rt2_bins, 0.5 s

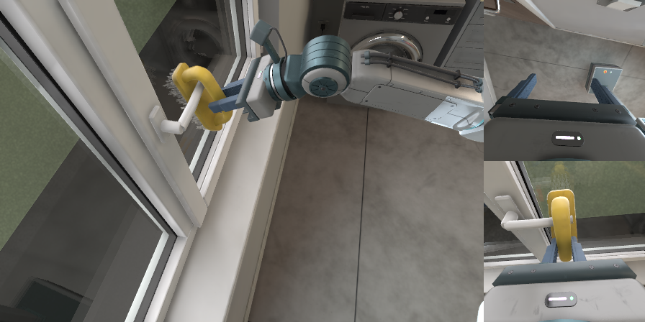R 570 -641 1388, 88 -8 -47, -9 -100 0, 25. L 527 709 1287, 0 0 -100, 0 -100 0, 110. Camera 416 -251 1788, 18 -53 -83, -98 -18 -10

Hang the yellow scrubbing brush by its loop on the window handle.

0 130 137 120 128 128 128 255 128 128 128 128 128 128 0
